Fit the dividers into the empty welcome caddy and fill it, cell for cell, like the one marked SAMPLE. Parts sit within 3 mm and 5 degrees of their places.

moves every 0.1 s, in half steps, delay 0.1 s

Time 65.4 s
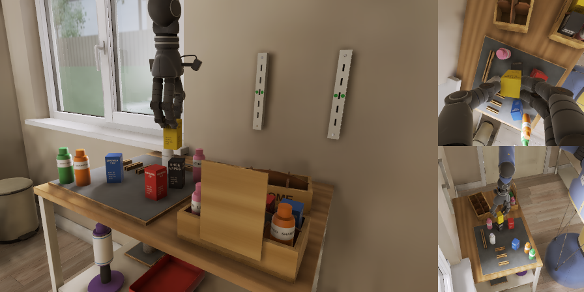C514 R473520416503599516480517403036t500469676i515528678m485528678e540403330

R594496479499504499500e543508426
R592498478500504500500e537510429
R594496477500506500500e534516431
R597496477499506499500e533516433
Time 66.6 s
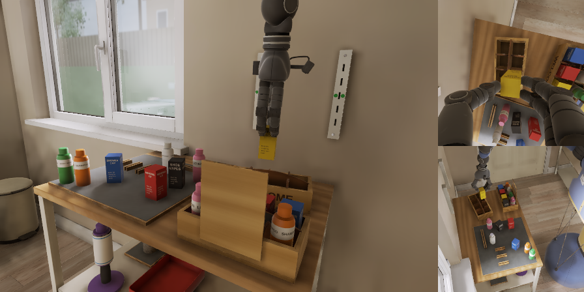C514 R538522401504599515470516406036t500469676i515528678m485528678e560413286

R523530495
R507522496501502499500
R500514497
R499506499
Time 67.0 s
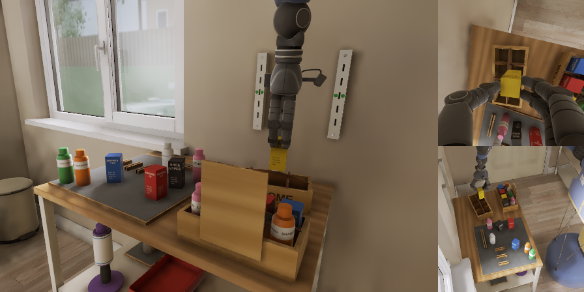C514 R542527400505599515469516406036t500469676i515528678m485528678e561416285

R497504500
hold
R497500500
hold
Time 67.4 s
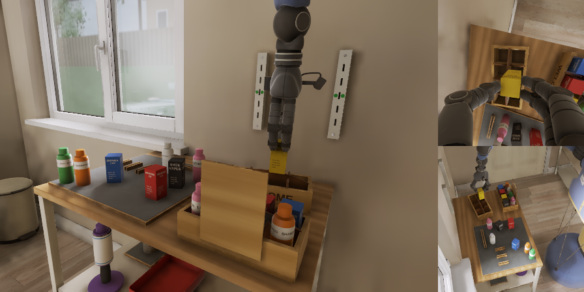C514 R542529400505599516469516406036t500469676i515528678m485528678e561417285

hold
hold
R497514497499500499500
R497532497e501512510
R499550499e501520516
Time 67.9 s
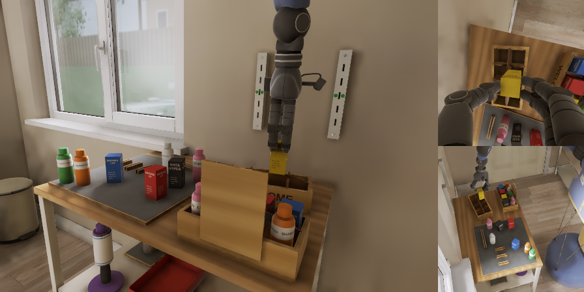C514 R542532400505599515469516406036t500469676i515528678m485528678e561418287

R499556499
R497554497500502500500
R497544497
R496530498500500500500
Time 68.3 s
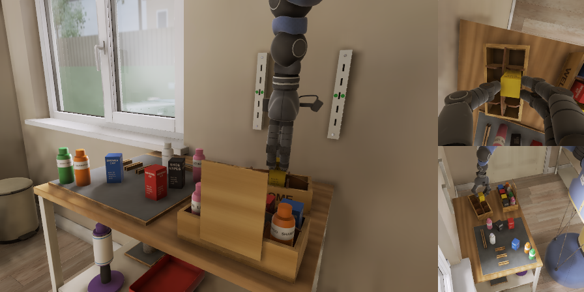C514 R542544400505599514468515406036t500469676i515528678m485528678e562423289

R497518500
R497510500
R499506499
R499504499
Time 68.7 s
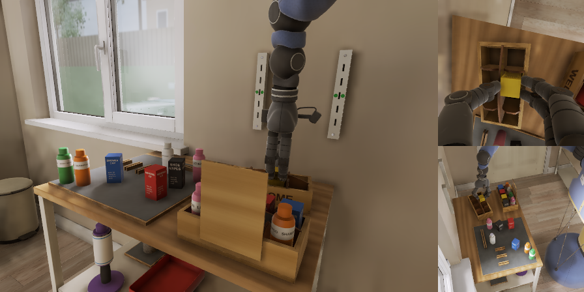C514 R542548400505599514469515406036t500469676i515528678m485528678e562425290

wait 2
Rt500505499i500496499m500496499
Rt500502500i500499500m500499500
Rt500499500i500501500m500501500
Rt500498500i500502500m500502500
Rt500497500i500503500m500503500
Rt500496500i500504500m500504500
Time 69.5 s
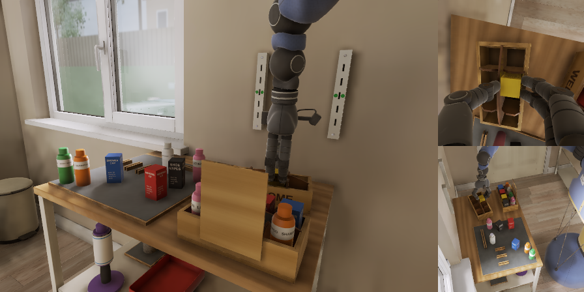C514 R542549400505599514469515406040t500467677i515529679m485529678e562426290

Rt500496500i500506500m500506500
Rt500498500m500504500
hold
hold
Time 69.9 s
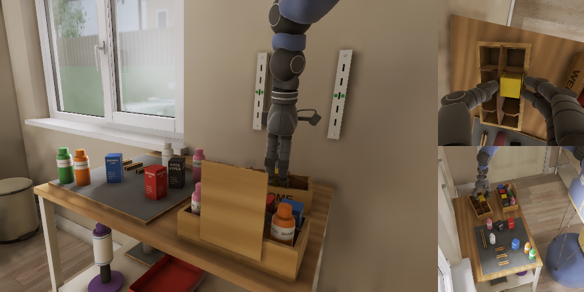C514 R542549400505599514469515406049t500463677i515535679m485535679e562426290

R497494500
R494476500
R484454498e496478498
R459444498500502500500
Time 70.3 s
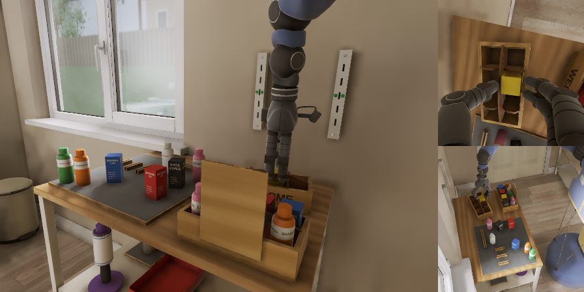C514 R541545400505599514469515406050t500463677i515536679m485535679e562423289

R431446497500504500500
R412462495500506500500
R401476498500506500500e489484532
R395488498500508500500e486486544
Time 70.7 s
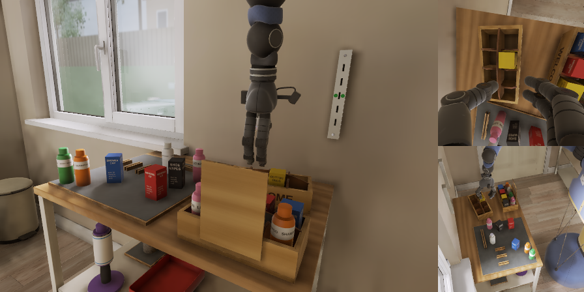C514 R523536399506599515465516408050t500463677i515536679m485535679e560418294

R393492495499508501500e483494552
R394496493499508501500e482494553
R394496496500508500500e480492558
R393496495500508500500e477496563
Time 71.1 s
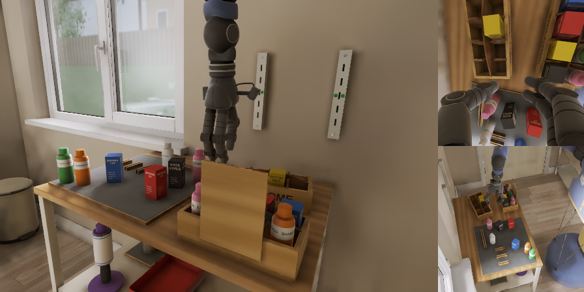C514 R501536399507599515459516410050t500463677i515536679m485535679e555415306

R394496493500508500500e475492563
R395498495500508500500e470492567
R397496496499508501500e467494570
R405498496499506501500e466494566
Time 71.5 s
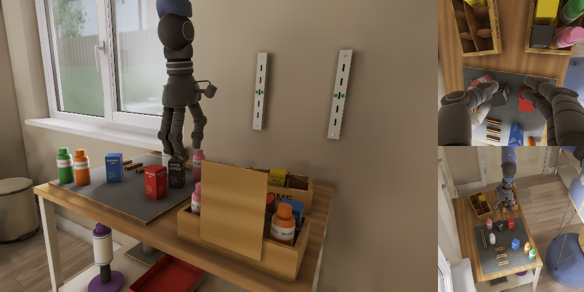C514 R481535398509599514454517413050t500463677i515536679m485535679e550413318

R418500495
R441502496501502501500
R460502496
R476504498499502501500
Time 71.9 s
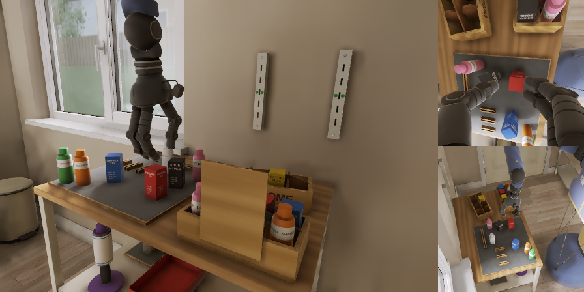C514 R464536397509599515452517414050t500463677i515536679m485535679e542412333

R484502498
R489502500500500500500
hold
R496500498
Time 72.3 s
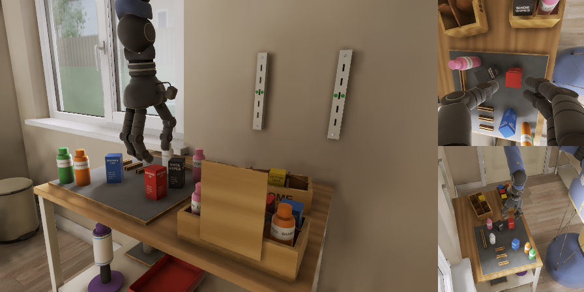C514 R462537397508599514451516414050t500463677i515536679m485535679e540412336

R497500500
hold
hold
hold
R499516499t500497500i500502500m500503500
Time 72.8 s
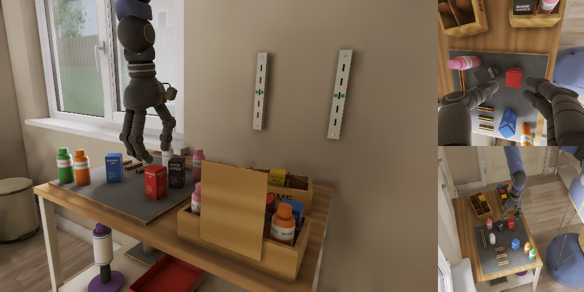C514 R462538397508599514451516414050t500463677i515536679m485535679e540413336

R499534499
R499540499t500498500e504528507
R497534500
R496524498
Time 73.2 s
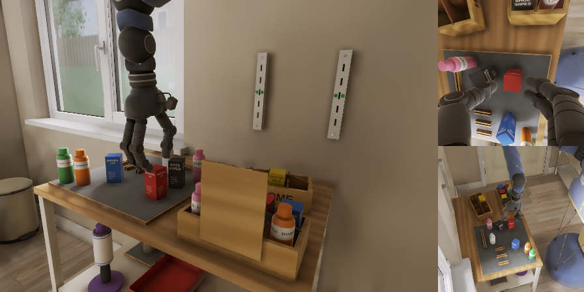C514 R463545397508599514451516414054t500461677i515538679m485538679e540418338

R497516497
R499508499
R499504499
R497502500
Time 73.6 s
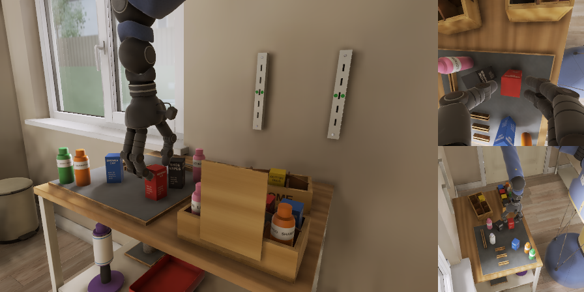C514 R462548397508599514451516414055t500461677i515538679m485538679e541420339

hold
hold
hold
Rt500505500i500494500m500494500
hold
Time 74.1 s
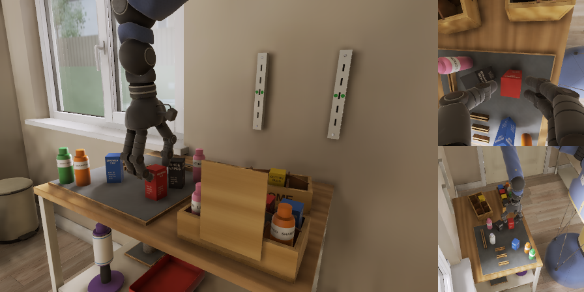C514 R462549397508599514451516414054t500461677i515538679m485538679e540420339

Rt500505500i500494500m500494500
Rt500505500i500494500m500494500
Rt500505500i500494500m500494500
Rt500505500i500494500m500494500
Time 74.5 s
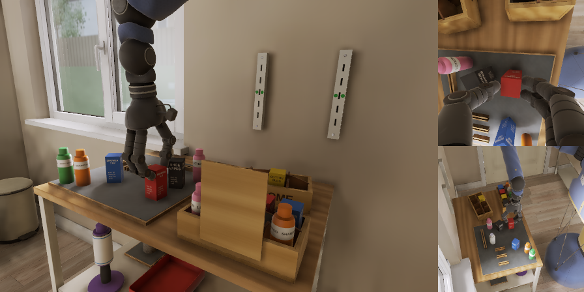C514 R462549397508599514451516414040t500468677i515530679m485530679e541420339

Rt500501499i500498499m500498499
Rt500504499i500497499m500497499
Rt500507498i500495498m500495498
hold
R499484499
R499462499
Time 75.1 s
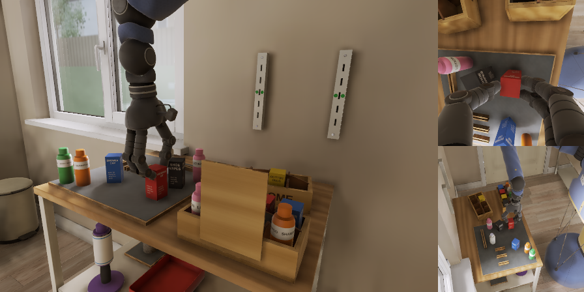C514 R462549397508599514451516414037t500469677i515528678m485528678e541420338

R497434500
R497412500500498500500e501442472
R510402502500496500500e505434456
R532408505500494500500
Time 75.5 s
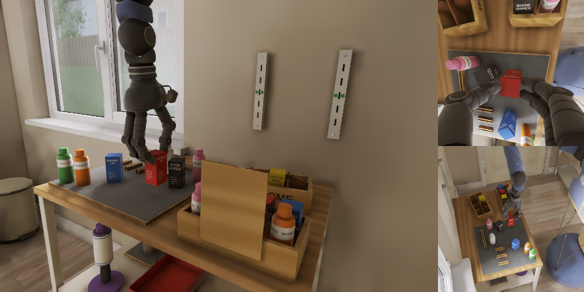C514 R463533397508599515452517414037t500469677i515528678m485528678e541407332

R562428507500492500500e522448424
R587454510499492499500e524454421
R600474512499492499500e531482423
R603488512500492500500e536510427
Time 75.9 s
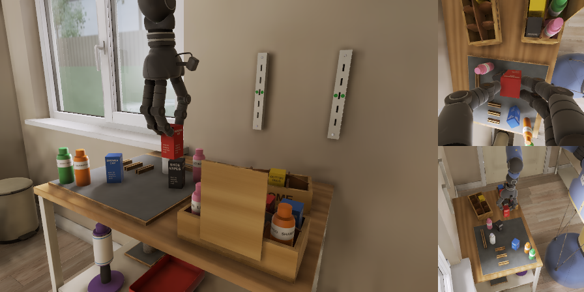C514 R476521399507599515456516412037t500469677i515528678m485528678e544399320

R604496511500492500500e536520430
R604496511501492499500e531520437
R603494512501492499500e527520444
R603496512500492497500e522518451
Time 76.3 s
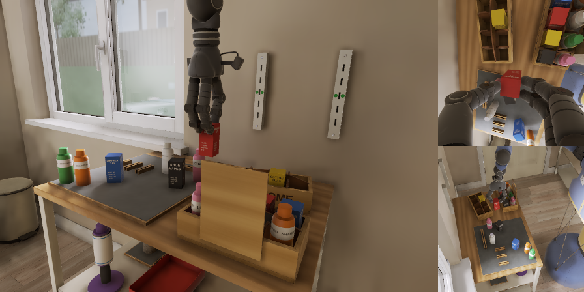C514 R499520401506599515462516409037t500469677i515528678m485528678e552401304

R599502511500492497500e524534458
R593506511501494499500
R575514509501496499500
R544520505500496497500
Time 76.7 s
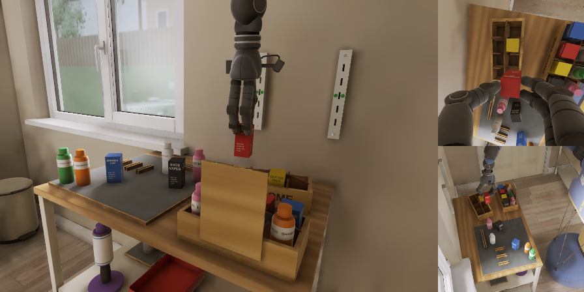C514 R524521404504599515468516407037t500469677i515528678m485528678e557408294

R518520502
R506516500
R501510499
R499506499
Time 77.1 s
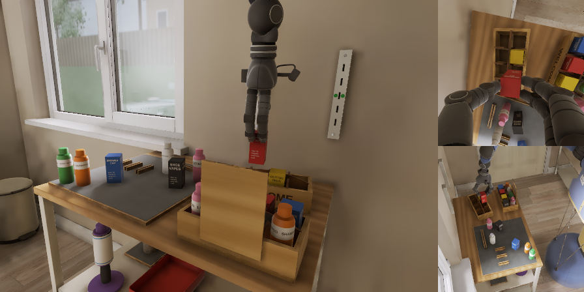C514 R529525404505599515469516406037t500469677i515528678m485528678e558411294

hold
R496500498
hold
R497498500
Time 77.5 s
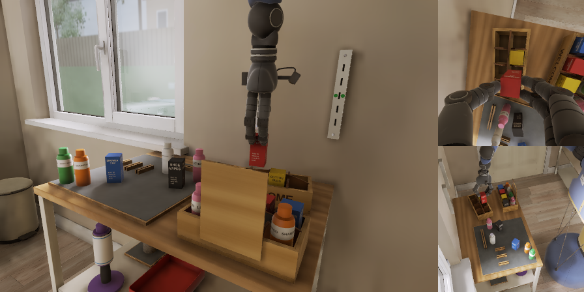C514 R529526404505599515469516406037t500469677i515528678m485528678e558411294

hold
hold
hold
R497516497
R497536497
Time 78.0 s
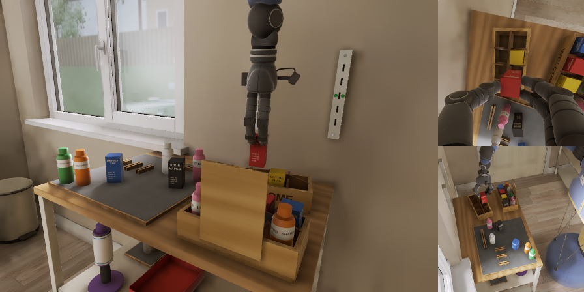C514 R529528404505599515469516406037t500469677i515528678m485528678e558412294

R497554497
R497562500e507532510
R497562500e505532511
R496550498503502500500e506530506
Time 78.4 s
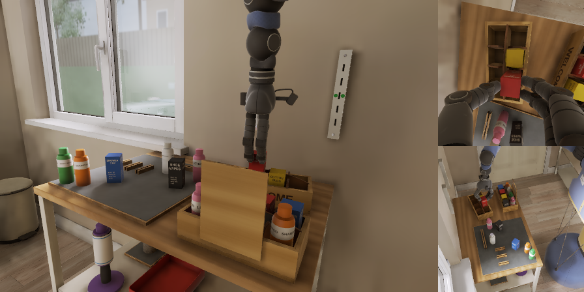C514 R529540404505599515469516406037t500469677i515528678m485528678e559417296

R497538497
R499524499
R497514500
R497506500
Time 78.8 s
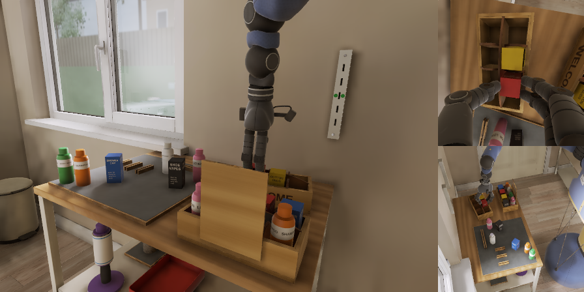C514 R529549404505599516468516407037t500469677i515528678m485528678e559422298

R499502499
R499502499
hold
hold
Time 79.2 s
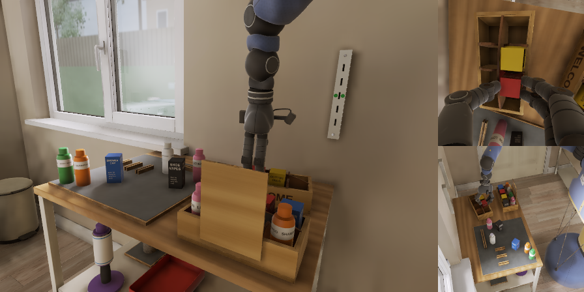C514 R529549404505599516468517407037t500469677i515528678m485528678e560422298

Rt500505499i500496499m500497499
Rt500502500i500499500m500499500
Rt500499500i500501500m500501500
Rt500498500i500502500m500502500
Rt500497500i500503500m500503500
Rt500496500i500504500m500504500
R497496500t500495500i500506500m500505500
hold
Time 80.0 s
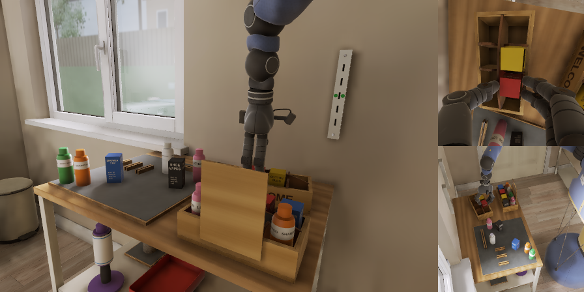C514 R529550404505599516468517407045t500464677i515532678m485532678e560423298

Rt500499500
Rt500501500
R496492498
R494474500
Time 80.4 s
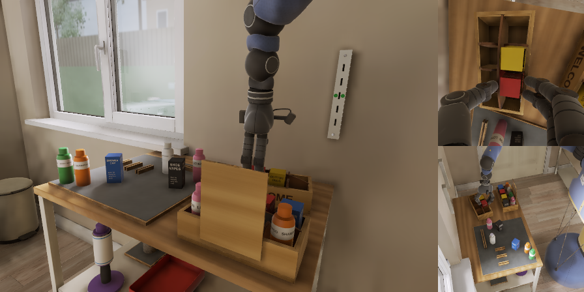C514 R529549404505599516468517407050t500463677i515536678m485535678e560422298

R487454501500498500500
R462444506497496500500
R432446510497492500500e484466529
R409460515496488501500e476470550
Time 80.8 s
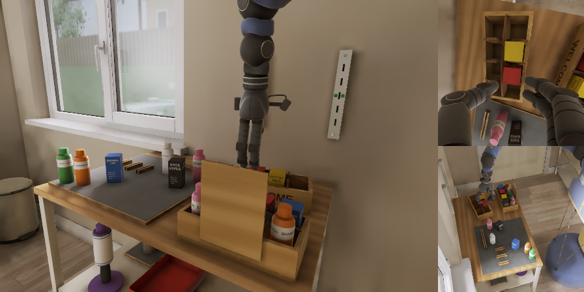C514 R521539405505599515471516405050t500463677i515536678m485535678e557416300

R399474516496486501500e473482562
R395488517496486501500e473488564
R396494516496486501500e469494571
R395496515494484503500e466492571
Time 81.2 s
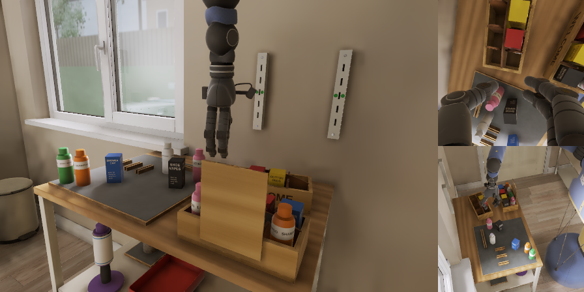C514 R499536409503599512481513403050t500463677i515536678m485535678e551412315

R394498516494482503500
R394496516494482500500
R394496516494484500500
R395496517496484501500e452496574
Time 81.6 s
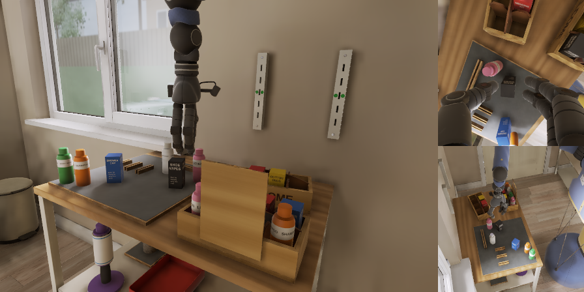C514 R479536413501600509493509401050t500463677i515536678m485535678e544410328

R395498517496482501500e449494574
R394496516494482500500e445498575
R395498515494484500500e440500574
R394500516496486501500e438502571
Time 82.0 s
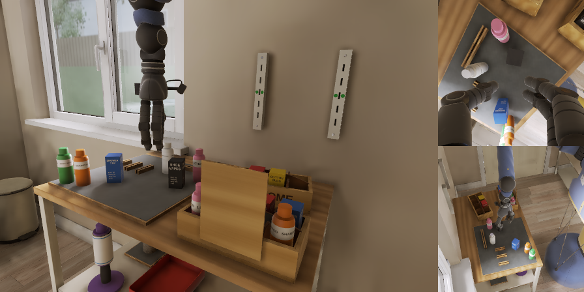C514 R456536417501600505506505400050t500463677i515536678m485535678e532408346

R396498516496486501500e438502568
R403498515496488501500e438504562
R415498512497490500500
R436500508
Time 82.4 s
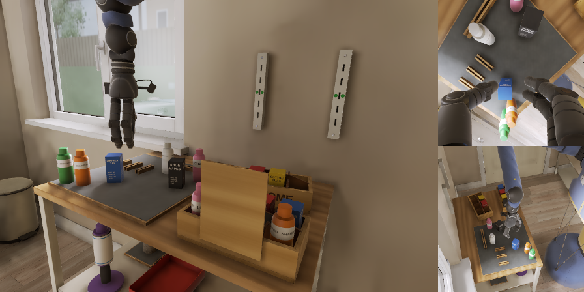C514 R432536420500600501517501401050t500463677i515536678m485535678e514408364

R457502505500496500500
R474504502
R484504501
R490502501
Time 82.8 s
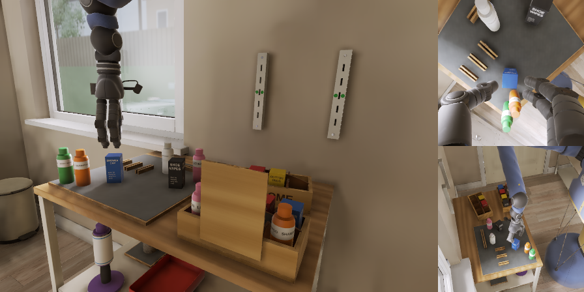C514 R426537421500600501518501402050t500463677i515536678m485535678e509409368

R493502501
hold
hold
hold
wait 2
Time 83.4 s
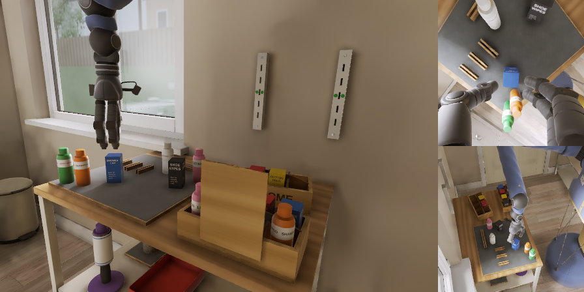C514 R425537422500600501518501402050t500463677i515536678m485535678e509409369

R497500497
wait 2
R497498500
hold
R497502500t500498500i500502500m500503500
R499516499
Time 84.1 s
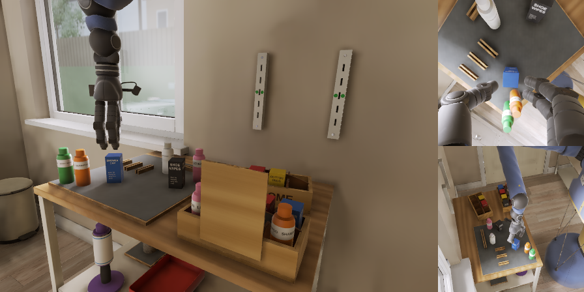C514 R425538422500600501518501402050t500463677i515536678m485535678e509409369

R499532499500498500500t500498500
R497538500
R497532503
R497524500
